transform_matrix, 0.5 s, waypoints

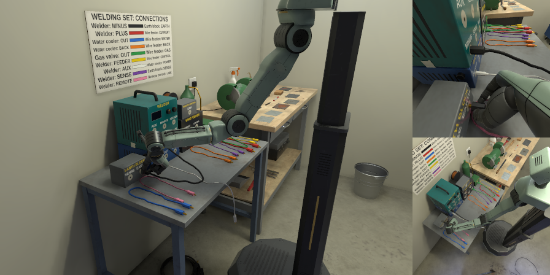R 627 296 845, 60 14 -79, -20 -93 -32, 7, tips 21 37 148, 21 72 150, 8 55 75, -13 52 67. Base. Camera -163 1213 1480, 43 -83 -37, -89 -46 0
matrix: 0.776 -0.200 0.598 0.627 -0.347 -0.927 0.140 0.296 0.526 -0.316 -0.789 0.845; gripper: 0.007; thumb: 0.021 0.037 0.148; index: 0.021 0.072 0.150; middle: 0.008 0.055 0.075; ring: -0.013 0.052 0.067
base: 0.000 0.000 0.000

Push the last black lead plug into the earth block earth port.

matrix: 0.776 -0.201 0.598 0.645 -0.348 -0.927 0.140 0.300 0.526 -0.317 -0.789 0.847; gripper: 0.000; thumb: 0.026 0.076 0.130; index: 0.029 0.032 0.129
